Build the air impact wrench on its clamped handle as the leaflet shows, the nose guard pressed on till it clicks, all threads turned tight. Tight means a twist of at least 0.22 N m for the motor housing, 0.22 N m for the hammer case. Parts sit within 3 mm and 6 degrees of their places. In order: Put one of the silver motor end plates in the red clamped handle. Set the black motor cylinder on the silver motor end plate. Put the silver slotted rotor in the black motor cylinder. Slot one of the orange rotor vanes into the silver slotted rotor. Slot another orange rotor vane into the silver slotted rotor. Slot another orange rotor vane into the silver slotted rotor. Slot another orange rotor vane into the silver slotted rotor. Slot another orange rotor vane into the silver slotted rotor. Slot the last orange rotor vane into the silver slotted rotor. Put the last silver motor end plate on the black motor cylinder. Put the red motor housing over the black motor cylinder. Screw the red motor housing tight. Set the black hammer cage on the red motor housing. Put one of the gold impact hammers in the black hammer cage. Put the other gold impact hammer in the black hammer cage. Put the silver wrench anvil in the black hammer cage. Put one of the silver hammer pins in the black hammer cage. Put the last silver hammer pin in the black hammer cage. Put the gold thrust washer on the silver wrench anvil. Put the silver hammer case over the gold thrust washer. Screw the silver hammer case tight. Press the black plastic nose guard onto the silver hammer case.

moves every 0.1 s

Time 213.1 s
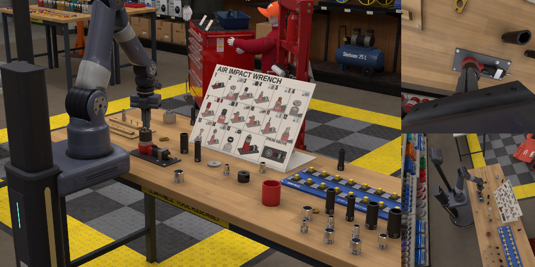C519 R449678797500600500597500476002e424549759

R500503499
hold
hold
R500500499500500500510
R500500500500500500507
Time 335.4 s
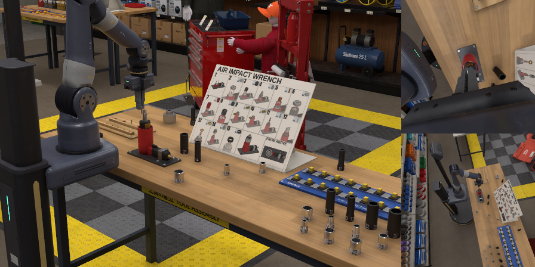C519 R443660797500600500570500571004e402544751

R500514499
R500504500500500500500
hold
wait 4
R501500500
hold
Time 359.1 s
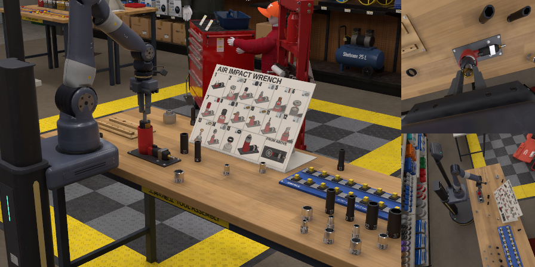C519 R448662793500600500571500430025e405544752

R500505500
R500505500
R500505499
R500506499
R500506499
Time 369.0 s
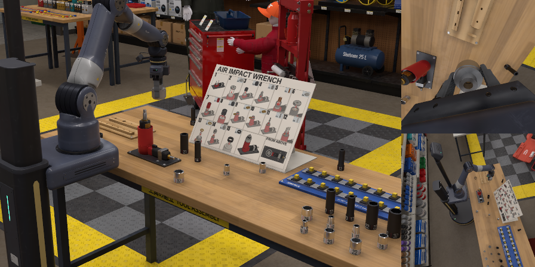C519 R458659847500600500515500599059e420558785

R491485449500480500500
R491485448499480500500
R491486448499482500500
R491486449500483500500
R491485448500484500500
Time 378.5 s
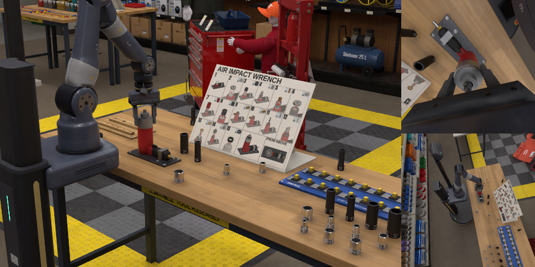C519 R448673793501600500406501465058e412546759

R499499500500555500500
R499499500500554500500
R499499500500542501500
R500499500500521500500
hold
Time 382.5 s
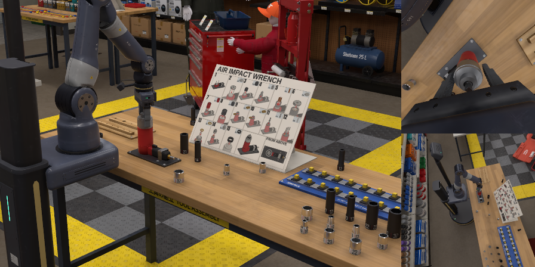C519 R447672793500600500468500595067e412546759

R500500499500480500500
hold
hold
hold
R500499500500500500460
R500499500500500500460
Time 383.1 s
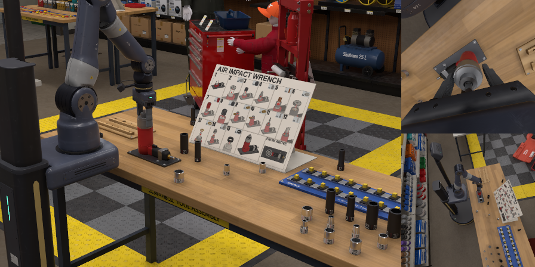C519 R447672793500600500452500588062e412546759

R500500500500500500460
R500500499500500500460
R500500500500500500490
R500500500500500500490
R500500500500500500490
hold
R500500499500512500500
R500500499500534500500
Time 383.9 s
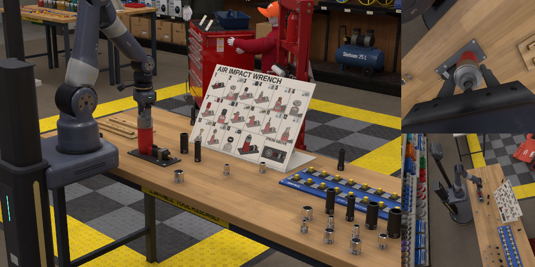C519 R447672793500600500464500593058e412546759

R500500499500549500500
R500500499500555500500
R500500499500555500500
R500500499500555500500
R500500499500554500500
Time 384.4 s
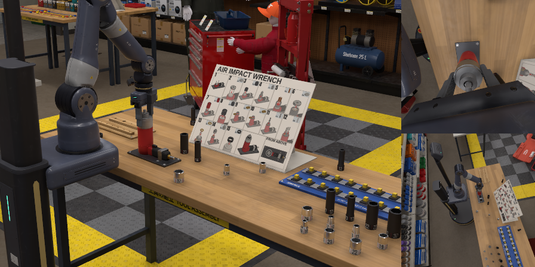C519 R447672793500600500561500579058e412546759

R500500499500554500500
R500500498500554500500
R500500498500554500500
R500500498499555500500
R500500498499555500500
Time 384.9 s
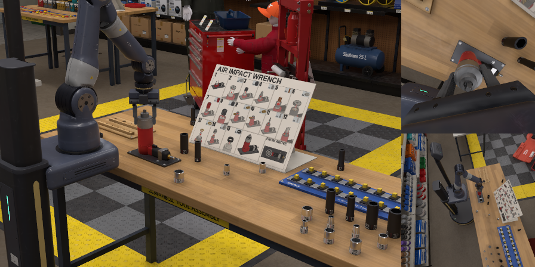C519 R448673793500600500599500489058e412546759

R499500498499554500500
R499500498499554500500
R499499498499554500500
R499499498499555500500
R499499498499555500500
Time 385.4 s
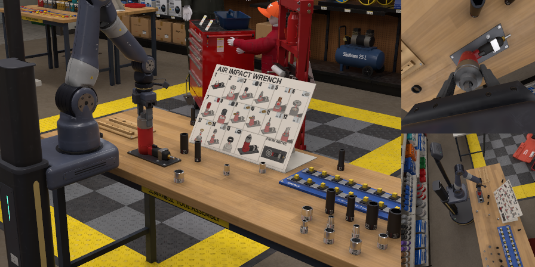C519 R448673793500600501542501409058e412546759

R499499498499555500500
R498499499499555500500
R498499499499554500500
R498499499499554500500
R498499499499554500500
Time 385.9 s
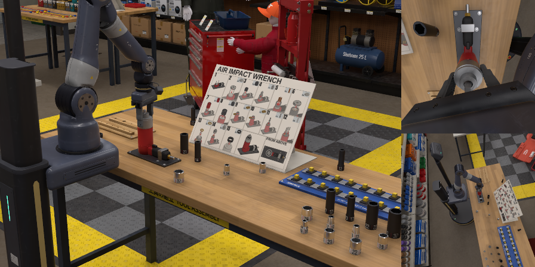C519 R448673793500600500452501412058e412546759

R498499499500554500500
R499499499500555500500
R499499500500554501500
R499499500500554500500
R499499500500554500500
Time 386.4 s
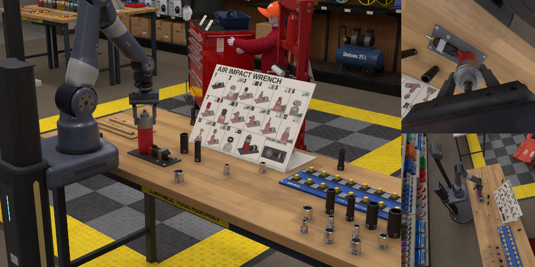C519 R448673793500600500400500506058e412546759

R499499500500555500500
R499499500500542500500
R500499500500520500500
hold
R500499500500501500500
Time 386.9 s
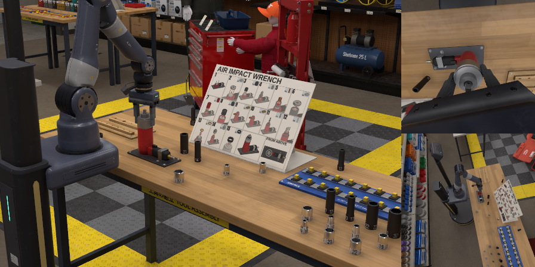C519 R448673793500600500415500552058e412546759

hold
hold
R500499500500500500510
R500499500500500500509
hold
hold
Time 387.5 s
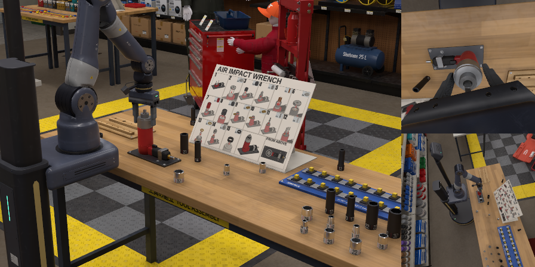C519 R448673793500600500415500552067e412546759

R500500499500488500500
R500500499500466501500
R500499499500450501500
R500499500500446500500
R500500500500445500500
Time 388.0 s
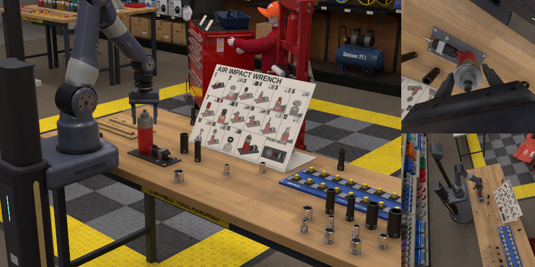C519 R448672793500600500400500490067e412546759

R500500499500446500500
R500500499500445500500
R500500499500446501500
R500500500500446501500
R500499500501445500500
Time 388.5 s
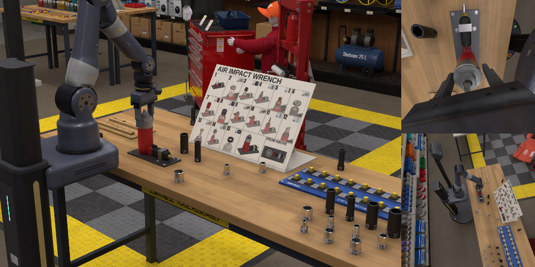C519 R448673793500600500457500410067e412546759

R500499499501445500500
R500500499500446500500
R500500500499446500500
R500500500500446500500
R500500499500446501500
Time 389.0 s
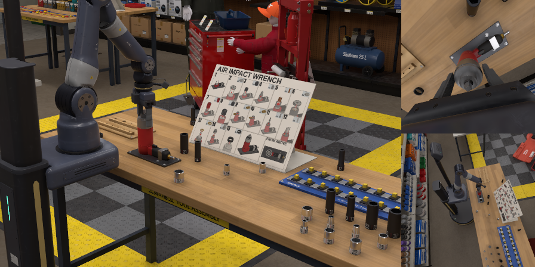C519 R447673793500600500555500416067e412546759

R500499499500445500500
R500499500500445500500
R500500499500445500500
R500500499500446500500
R500500499500446500500
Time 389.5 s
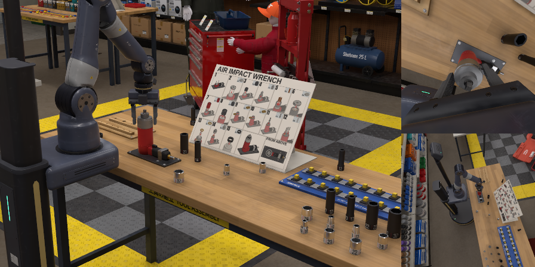C519 R447672793500600500600500504067e412546759

R500500500500446500500
R500500500500445500500
R500499499500445500500
R500499499500446500500
R500500499500446500500
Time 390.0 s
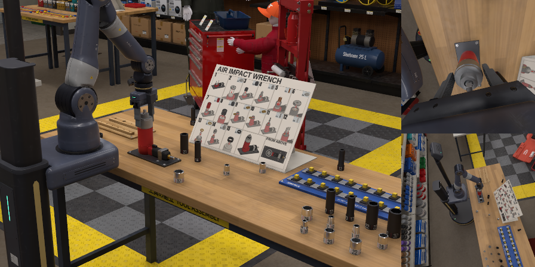C519 R447672793500600500548500588067e412546759

R500500500500446500500
R500500500500445500500
R500500499500446500500
R500500499500458500500
R500499499500480500500
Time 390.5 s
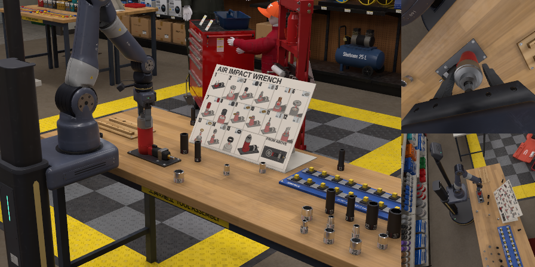C519 R447673793500600500456500590067e412546759

hold
hold
R501500500
hold
hold
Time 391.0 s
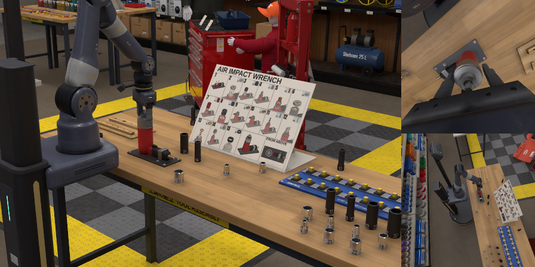C519 R448672793500600500452500588067e412546759

R500500499500500500460
R500500499500500500460
R500500499500500500460
R500500499500500500460
R500500499500500500490
R500500499500500500490
R500500499500500500490
hold
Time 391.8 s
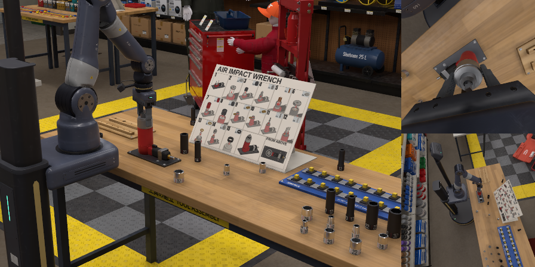C519 R448673793500600500452500588059e412546759

R500500499500512500500
R500500499500534500500
R500500499500549500500
R500499499500554500500
R500499499500555500500
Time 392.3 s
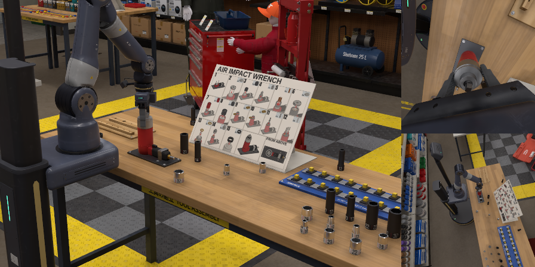C519 R448673793500600500514500599058e412546759

R500499499500555500500
R500499499500554500500
R500499499500554500500
R500499499500554500500
R500499499500555500500
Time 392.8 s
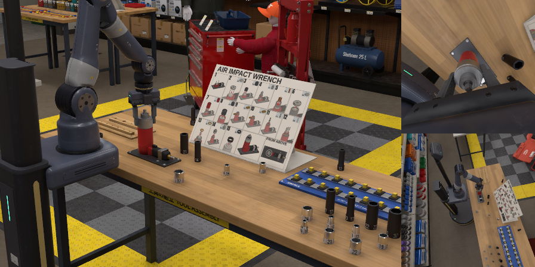C519 R448673793500600500596500529058e412546759

R500499498500555500500
R500499498500554500500
R499499498499555500500
R499499498499555500500
R499499498499555500500
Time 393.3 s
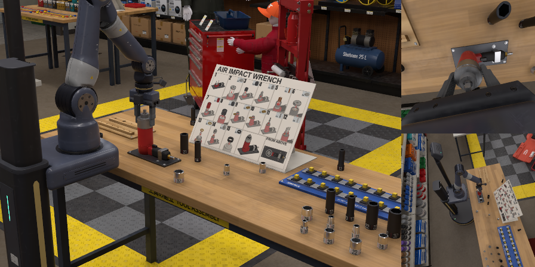C519 R448673793500600500574501433058e412546759

R499499498499554500500
R499499498499554500500
R499499499499554500500
R499499499499555500500
R499499499499554500500
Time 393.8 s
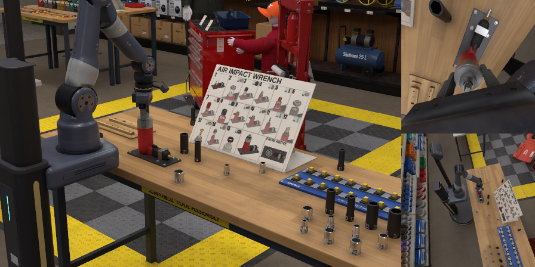C519 R448673793500600501492501400058e412546759

R499499499499554500500
R499499499499554500500
R499499499499554500500
R499499499499555500500
R499498499499555500500
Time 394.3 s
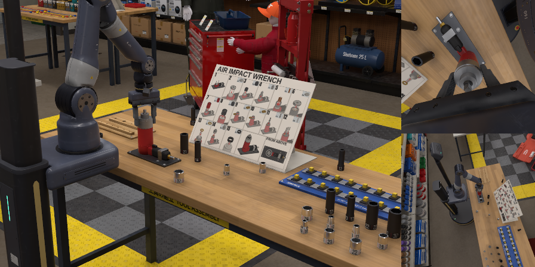C519 R448673793500600500406501466059e412546759

R499498500500555501500
R499498500500554500500
R499498500500554500500
R499498500500542500500
R499498500500520500500
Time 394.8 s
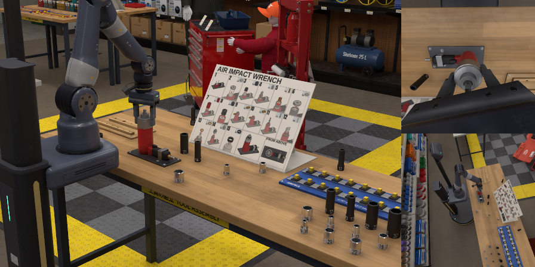C519 R448673793500600500413500550058e412546759

R500498500500506500500
hold
hold
R500498500500500500510
R500498500500500500509
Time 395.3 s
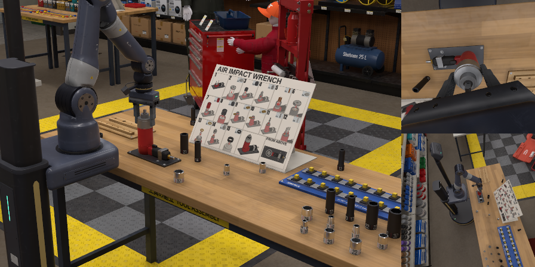C519 R448673793500600500415500552059e412546759

hold
hold
R500500499500496500500
R500500499500478501500
R500500499500459501500
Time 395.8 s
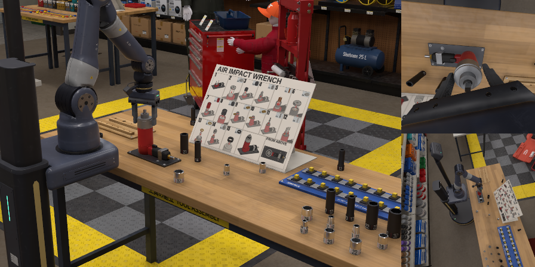C519 R448672793500600500405500531068e412546759

R500500499500450500500
R500500499500449500500
R500500500500449500500
R500500500500448500500
R500499499500448501500
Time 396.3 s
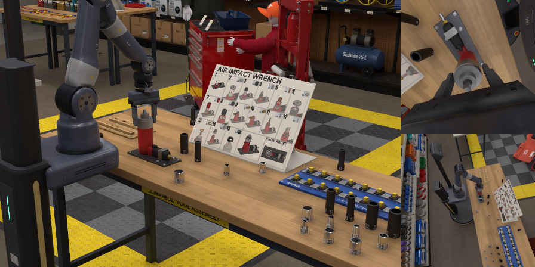C519 R447673793500600500421500439068e412546759

R500499499500448501500
R500500500501448500500
R500500500501448500500
R500499499500449500500
R500499499500449500500
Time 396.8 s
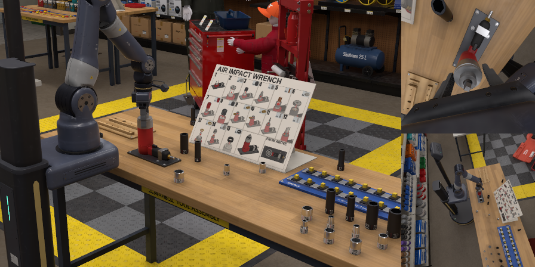C519 R448672793500600500506500400068e412546759

R500500499500448500500
R500500499500452500500
R500500500499470500500
hold
R500500500500499500500
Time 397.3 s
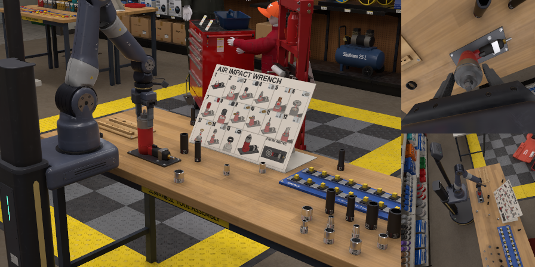C519 R447673793500600500558499419067e412546759

hold
hold
R500499499500500500460
R500499499500500500460
R500500499500500500460
R500500500500500500490
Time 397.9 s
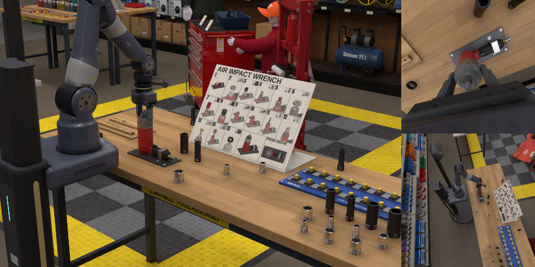C519 R448672793500600500558500419059e412546759

R500500500500500500490
R500500499500500500490
R500500499500512500500
R500500500500534500500
R500500500500550500500
R500500499500555500500
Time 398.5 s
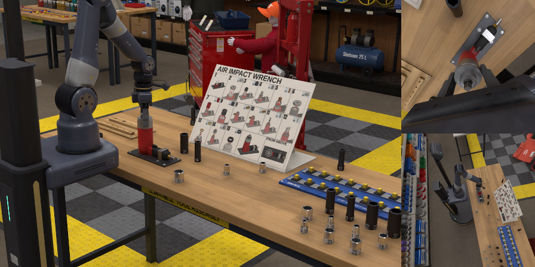C519 R447672793500600500519500402059e412546759

R500500499500550500500
R500500499500538500500
R500500499500530500500
R500500499500528500500
R500500499500521500500
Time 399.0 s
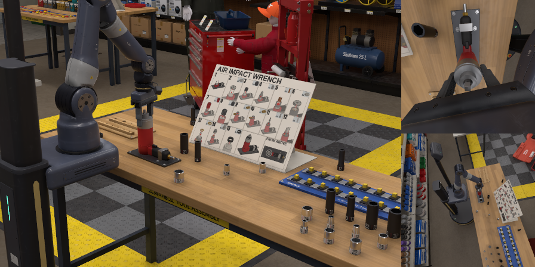C519 R448672793500600500445500416059e412546759

R500500499500510500500
hold
hold
R500500499500506500500
R500500499500511500500
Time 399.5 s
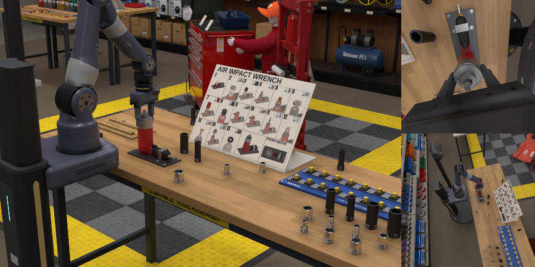C519 R448672793500600500437500422059e412546759

R500500499500512500500
R500500499500511500500
R500500499500508500500
hold
hold
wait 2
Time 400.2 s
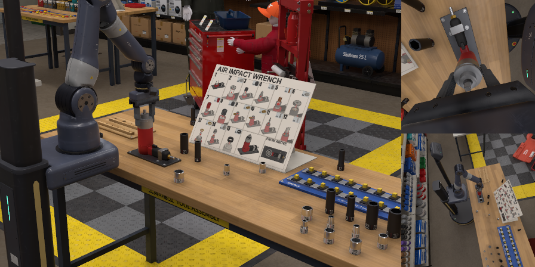C519 R448672793500600500428500431059e412546759

R500500498500501500511
hold
hold
hold
hold
hold
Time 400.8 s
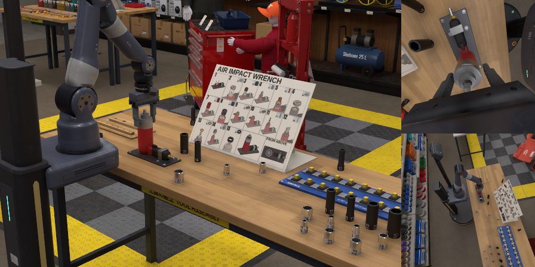C519 R447673793500600500427500431070e412546759

R500488500
R500475500
R500463500
R499456501
R494459506
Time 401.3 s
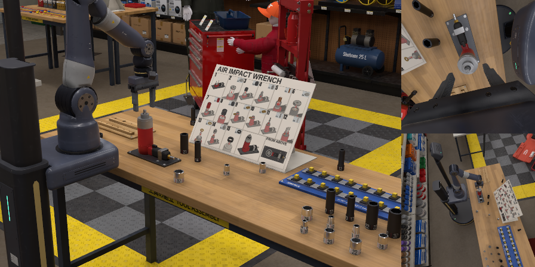C519 R447655794500600500427500431070e402543750

R488467512
R480485520
R473501526500500500493
R468513532
R465518535
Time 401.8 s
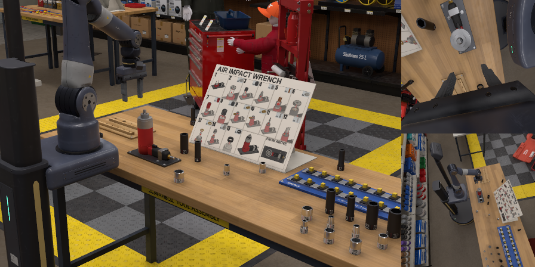C519 R434653807500600500427500431063e399543749

R463520536
R462520536
R462520537
R463520536
R463521536
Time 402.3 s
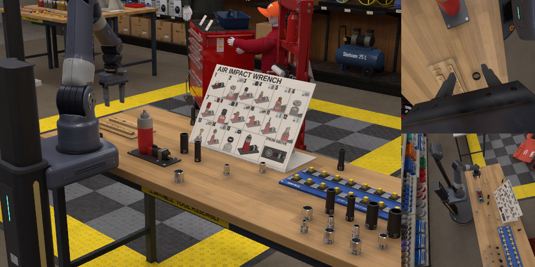C519 R416662825500600499427500431063e400546766

R463521536
R464521536
R466521533
R471527528
R478533521
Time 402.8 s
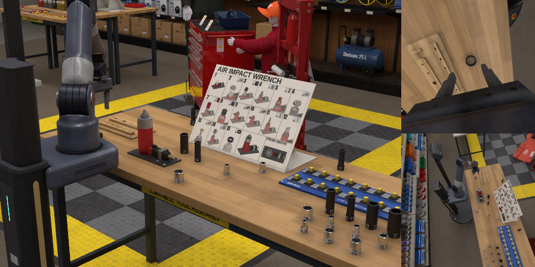C519 R396676845500600499427500431063e396554787

R486539513
R494542505
R499537501
R500527499
R500514499
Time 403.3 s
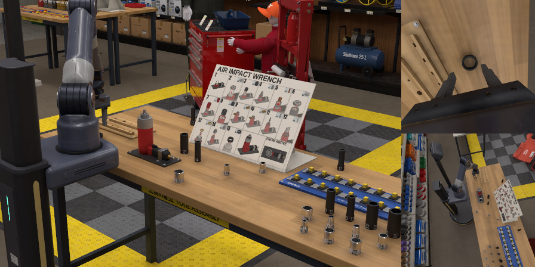C519 R393694848500600500427500431063e394565802

hold
R501500499
hold
hold
hold
R500506494
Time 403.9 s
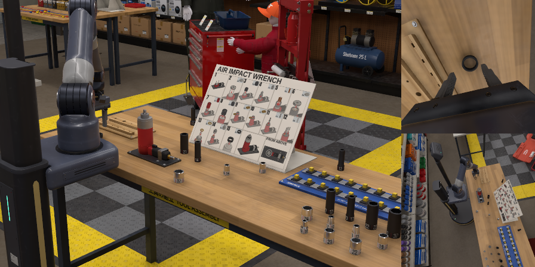C519 R393695848500600500427500431063e394565803

R500512489
R500516491
R501515496
R501510498
hold
